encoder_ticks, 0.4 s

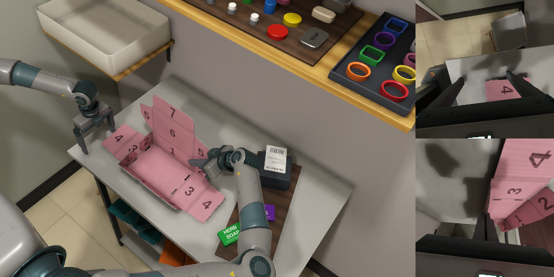R joints 65 37 -70 84 -70 63 -55, 662 -78 77, -4 74 -67, -100 0 6, 2. L joints 80 54 -95 115 -101 81 -28, 530 290 18, 0 0 -100, 100 0 0, 126. Torso joints 678. Base. Camera 88 -530 1142, 51 35 -78, 62 -78 6
2787,2474,1256,3004,1250,2768,1418,2,2956,2663,965,3355,896,2965,1730,126,678,0,0,2048

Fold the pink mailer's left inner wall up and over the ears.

2766,2466,1253,2989,1244,2756,1395,0,2991,2647,989,3375,935,3003,1752,126,678,0,0,2048
